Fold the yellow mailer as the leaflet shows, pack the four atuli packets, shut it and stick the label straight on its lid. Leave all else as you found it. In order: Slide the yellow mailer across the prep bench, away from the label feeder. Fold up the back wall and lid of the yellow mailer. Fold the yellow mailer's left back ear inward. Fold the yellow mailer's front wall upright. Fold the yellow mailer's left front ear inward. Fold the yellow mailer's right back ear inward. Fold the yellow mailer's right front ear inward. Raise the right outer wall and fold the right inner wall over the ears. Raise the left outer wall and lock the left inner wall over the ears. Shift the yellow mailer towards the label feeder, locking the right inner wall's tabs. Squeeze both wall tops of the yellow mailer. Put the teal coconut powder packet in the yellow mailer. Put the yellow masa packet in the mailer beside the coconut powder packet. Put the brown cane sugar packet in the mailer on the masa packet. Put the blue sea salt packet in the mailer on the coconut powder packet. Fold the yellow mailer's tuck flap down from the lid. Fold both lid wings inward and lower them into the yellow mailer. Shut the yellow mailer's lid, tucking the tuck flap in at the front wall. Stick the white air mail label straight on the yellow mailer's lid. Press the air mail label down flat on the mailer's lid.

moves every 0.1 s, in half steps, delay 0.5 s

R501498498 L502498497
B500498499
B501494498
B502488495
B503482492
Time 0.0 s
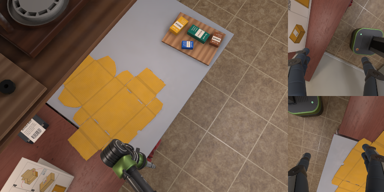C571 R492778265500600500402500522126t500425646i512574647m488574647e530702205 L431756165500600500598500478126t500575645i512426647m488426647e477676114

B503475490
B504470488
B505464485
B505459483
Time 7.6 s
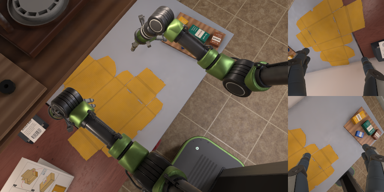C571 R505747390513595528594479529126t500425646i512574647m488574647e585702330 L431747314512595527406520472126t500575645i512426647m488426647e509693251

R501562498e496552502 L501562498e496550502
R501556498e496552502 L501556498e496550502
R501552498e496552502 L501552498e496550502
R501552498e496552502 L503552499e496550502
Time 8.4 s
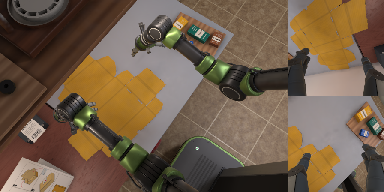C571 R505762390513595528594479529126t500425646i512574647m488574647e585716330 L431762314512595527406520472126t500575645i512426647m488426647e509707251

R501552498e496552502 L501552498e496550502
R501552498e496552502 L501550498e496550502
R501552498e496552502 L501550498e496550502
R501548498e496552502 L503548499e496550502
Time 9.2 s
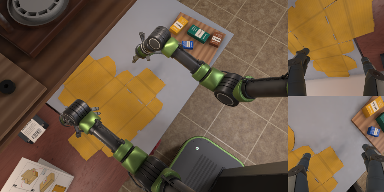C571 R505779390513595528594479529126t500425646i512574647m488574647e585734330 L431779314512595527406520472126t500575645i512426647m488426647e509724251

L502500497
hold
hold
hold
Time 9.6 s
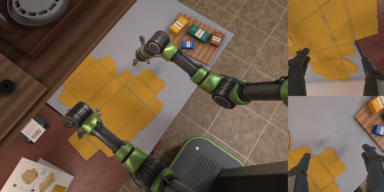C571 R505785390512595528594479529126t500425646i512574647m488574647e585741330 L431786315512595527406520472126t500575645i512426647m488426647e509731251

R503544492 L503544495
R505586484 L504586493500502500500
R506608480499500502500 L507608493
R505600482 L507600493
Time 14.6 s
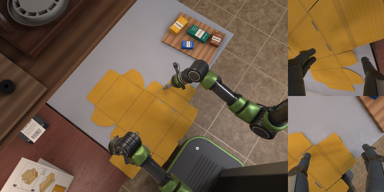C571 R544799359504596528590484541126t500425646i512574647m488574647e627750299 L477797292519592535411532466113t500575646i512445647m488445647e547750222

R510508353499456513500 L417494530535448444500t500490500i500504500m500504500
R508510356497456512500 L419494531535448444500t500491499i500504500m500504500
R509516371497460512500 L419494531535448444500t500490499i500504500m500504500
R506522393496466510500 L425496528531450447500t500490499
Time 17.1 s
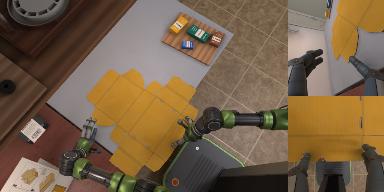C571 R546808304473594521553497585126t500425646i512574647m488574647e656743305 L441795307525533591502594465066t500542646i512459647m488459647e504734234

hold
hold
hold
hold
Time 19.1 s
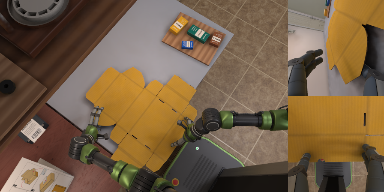C571 R546811304473594520553497585126t500425646i512574647m488574647e656743305 L448800324525533591502594465066t500542646i512459647m488459647e504732242

R428478554540488563500
R428492554540488563500
R435506551538490560500 Lt500500499
R442518546533494552500
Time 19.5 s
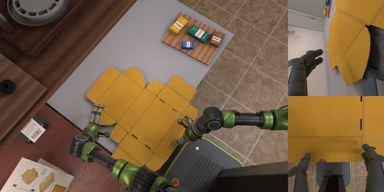C571 R544805305468592523553497585126t500426646i512574647m488574647e657742305 L448801325525533591502594465066t500542646i512459647m488459647e504731243

R457530539526498540500
R470538528520500529500
R485542516
R495540508
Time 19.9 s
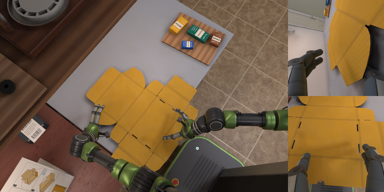C571 R532802313439570537547495588126t500425646i512574647m488574647e658742303 L449801325525533591502594465066t500542646i512459647m488459647e504731243

R499530502 Lt500500501
R502522501t500501500
R503520499
hold
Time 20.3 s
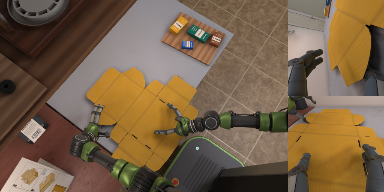C571 R524806319425549544547494588126t500425646i512574647m488574647e653744302 L448801325525533591502594465066t500542645i512459647m488459647e504731243

hold
Lt500499500
hold
Rt500501501m500498501
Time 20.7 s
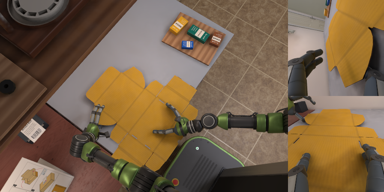C571 R523809320423546544547494588126t500424645i512574647m488575646e651744302 L449800325525533591501594465067t500543646i512459647m488459647e504731243

L499500502t500498500
hold
hold
Rt500502500
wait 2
Rm500497501 L500478496511502493500
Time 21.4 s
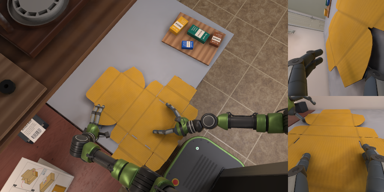C571 R523809320423546544547494588126t500424646i512574647m488575646e651744302 L449801325525533591501594465066t500542646i512459647m488459647e504731243

Rt500502501 L503460492522504488500
L503444488529506480500
L505438484530506479500
Rt500502502 L507436481527506477500
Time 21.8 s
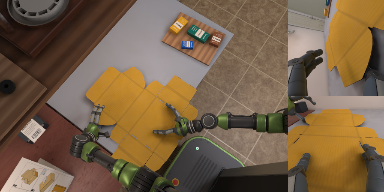C571 R523809320423546544547494588126t500425645i512574647m488575646e651744302 L449801325525533591502594465066t500542646i512459647m488459647e503731243

Rm500496502 L509434478523508474500t500498499
L515430472520512472500
Rt500502501 L524426466518516469500
Rt500503501 L536428459512524463500t500496500
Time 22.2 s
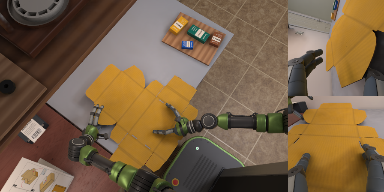C571 R523809320423546544547494588126t500424645i512574647m488575646e651744302 L449792323531516594511597480067t500543646i512459647m488459647e502730241

Rm500496502 L549436456505532458500
L561456456499540461500t500496500
L573480459493540470500
L582508464494536494500
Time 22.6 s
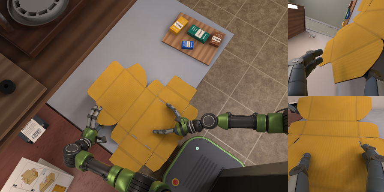C571 R523809320423546544547494588126t500424646i512574647m488575646e652744302 L452782319537502593523597489067t500544645i512459647m488459647e500730239

L589526471497532519500
Rm500495502 L591538480502536542500t500502501
Rt500503501 L590542488502544553500t500503501
Rt500503500 L586544495496550559500t500504501
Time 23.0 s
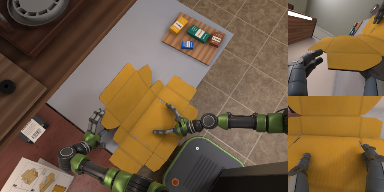C571 R523809320423546544547494588126t500425646i512574647m488575647e652744302 L461773312553492585540590483063t500539645i512459647m488459647e498729238

L583546500486550560500t500505500
Rm500494502 L575542505470538559500t500505500
L567538507459522557500t500497500i500504500m500504500
L557532508453500555500t500495500i500511500m500511500
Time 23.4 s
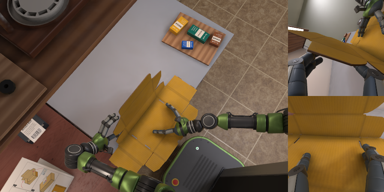C571 R523809320423546544547494588126t500425646i512574647m488575647e651744302 L476778308569503572520595476062t500538645i512459647m488459647e508736237

Rt500504502 L546530506452482553500
L538530500457466549500t500495500i500505500m500505500
L531534496464456546500t500499500
Rt500504503 L526536493469452542500t500494499i500504499m500504499
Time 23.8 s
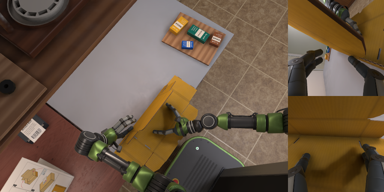C571 R523809320423546545547494588126t500424644i512574647m488575647e651744302 L488786307577537552481591463063t500540645i512459647m488459647e520741238

Rm500494502 L521534492474452541500t500491498i500508498m500508498
Rt500505503 L516530494480458535500t500490498i500509498m500509498
L515526495485466528500t500505502i500499501m500499501
L511518498492478516500t500511503
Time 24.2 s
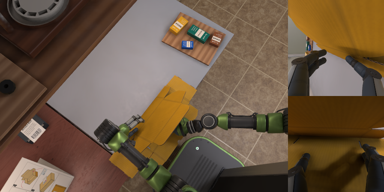C571 R523809320423546545547494588126t500424645i512574647m488574646e651744302 L495792308555569547464571439046t500531645i512468647m488468647e534746234

Rm500493502 L507514500496488507500t500516504
Rt500505501 Lt500518504
L504514498t500519504
L504514498499498497500t500521505
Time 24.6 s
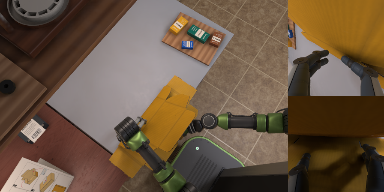C571 R523809320423546544547494588126t500424646i512574647m488575646e651744302 L496796306527584547467554423027t500520642i512475645m488475645e543749229

Lt500523504
Lt500524504
Rm500493503 Lt500526504
Rt500506503 Lt500527503
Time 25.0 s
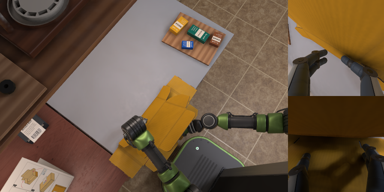C571 R523809320423546544547494588126t500424645i512574647m488575646e651744302 L497796307521586547468551420034t500522643i512470647m488470647e544749228

Rm500492503 Lt500528503
Lt500529502
Lt500530502
Rt500507503 Lt500531502
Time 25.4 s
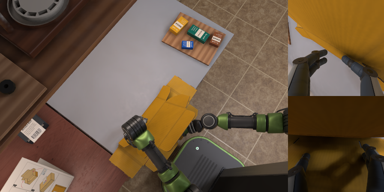C571 R523809320423546544547494588126t500424645i512574647m488575646e651744302 L497796307520586547469552420036t500523644i512470647m488470647e544749228

Lt500532501
Rm500492503 Lt500532501
Lt500533501
Lt500533500
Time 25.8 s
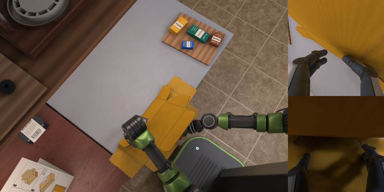C571 R523809320423546545547494588126t500424645i512574647m488574646e651744302 L497796307520586548468552420038t500525645i512470647m488470647e544749228

Rt500508503 Lt500533500
Lt500533500
Lt500533500
Rm500492504 Lt500533499
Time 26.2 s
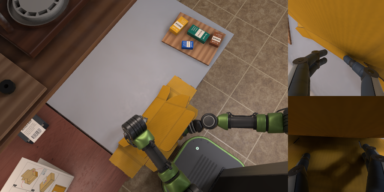C571 R523809320423546544547494588126t500424645i512574647m488574646e651744302 L497796307520586548468552421040t500528645i512470647m488470647e544749228

Rt500508503 Lt500534499
hold
Rt500508503m500492503
hold
Rt500509503
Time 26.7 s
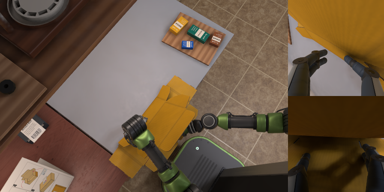C571 R523809320423545544547494588126t500424645i512574647m488574646e651744302 L497795308520585548468552421042t500529645i512470647m488470647e544749228

hold
Rm500492502
Lt500533499
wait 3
Rm500491503
hold
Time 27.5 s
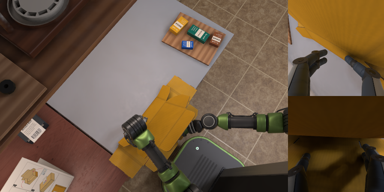C571 R523809320423545545547494588126t500424645i512574647m488574647e651744302 L497795308520585548468552421043t500531645i512470647m488470647e544749228

Rt500510504 Lt500532499
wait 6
Rm500490504
hold
hold
hold
Rm500490503
Rt500511504 Lt500531500
L499516487501508487500
L490506489508524472500
L482498491518542457500
L474490493525552449500t500529499
Rm500489504 L469488497530554445500
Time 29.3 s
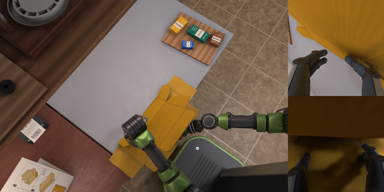C571 R523809320423545544547494588126t500424645i512574647m488574647e651744302 L497795308520585548468552421044t500531645i512470647m488470647e544749228

L462488500531552444500t500520499
L456492503530544441500t500513499
L447496505527532439500t500506499
Rm500488504 L445498505523514441500t500499500
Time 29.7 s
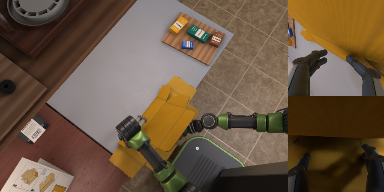C571 R523809320423545544547494588126t500425645i512574647m488575646e651744302 L496794308539579548465561429050t500538647i512470647m488470647e538747232

L442502506518490445500t500493500
Rm500487504 L446506506509472456500t500489500
L457510504500468469500t500487500
L472510503494474484500t500486499
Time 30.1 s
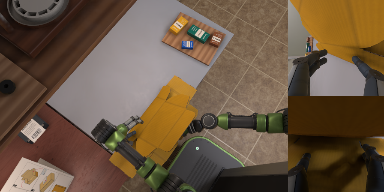C571 R523809320423546544547494588126t500425646i512574647m488575646e651744302 L490791308576549542472584453066t500553646i512470647m488470647e520740241

L482510503488482493500t500488499
Rm500486505 L485510505488488497500t500490499
L488510504487490499500t500493499
L488510504487492499500t500498500
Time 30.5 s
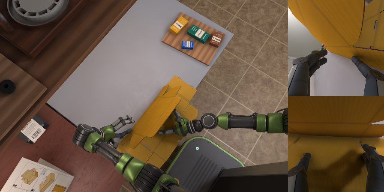C571 R523809320423546544547495588126t500425646i512574647m488575646e651744302 L482791309583525550498591458058t500545646i512470647m488470647e503729246

L487508499488490500500
Rm500485505 L480510487494488501500
Rt500510504 L469514464506486506500t500501500
L459516441519484512500
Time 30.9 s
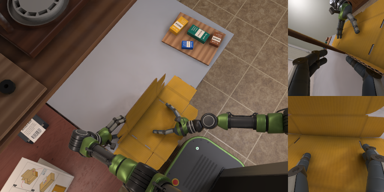C571 R523809320423546544547494588126t500425646i512574647m488575646e651744302 L478793309579524557507588454044t500532645i512470647m488470647e500727247

L457516423537488521500
L460514418550492529500
Rm500485505 L471512422563496540500
L483510433570496547500
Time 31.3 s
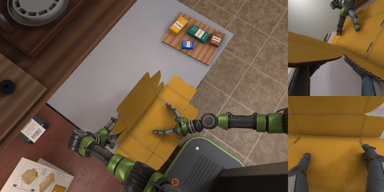C571 R523809320423546544547494588126t500425646i512574647m488575646e651744302 L476794309575527560510586450043t500530645i512470647m488470647e500727245

Rt500510503m500484504 L499508450571496552500
L511508467572492555500
L523508486567486554500
Rm500483505 L536506492554486546500
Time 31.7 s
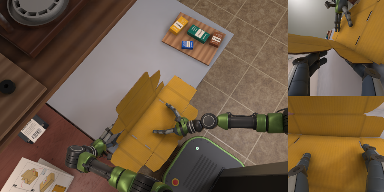C571 R523809320423546544547494588126t500425646i512574647m488575646e651744302 L468797297568522570502595469044t500531645i512470647m488470647e505734234

L552500488525496528500
L568494482500506512500
Rt500510504 L581492485481512500500
L588492496474514496500t500507500i500494500m500493500
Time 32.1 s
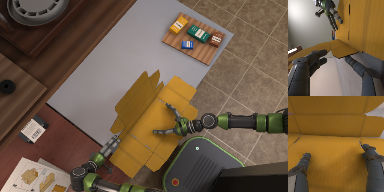C571 R523809320423546544547494588126t500425645i512574647m488575646e651744302 L468798289562510578474596508044t500531645i512470647m488470647e517742225

Rm500482506 L589492513474512496500t500510500i500492500m500492500
L583492529476510497500t500511500
L577494546478506501500t500508500
Rm500482506 L566498561482500505500t500505500
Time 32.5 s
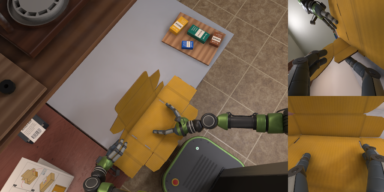C571 R523809320423546544547494588126t500425645i512574647m488575646e651744302 L478797287559510580459589520044t500531645i512470647m488470647e531747221

L551506573485496509500t500502500
L536510582486492515500
L521516587487486520500t500499500
L511514580489486521500t500498501
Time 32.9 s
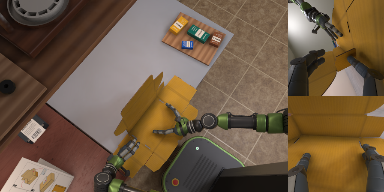C571 R523809320423546544547494588126t500425645i512574647m488575646e651744302 L491796289564519575461592510060t500541645i512463647m488463647e543750220

L505512553493488515500t500497501
Rm500482505 Lt500497500
Rt500511504 Lt500497500
hold
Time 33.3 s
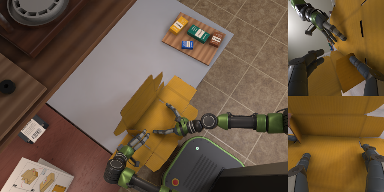C571 R523809320423546544547494588126t500425645i512574647m488574647e651744302 L499798303559531574454589499064t500544645i512462647m488462647e548750220

L499500502t500498500
hold
hold
hold
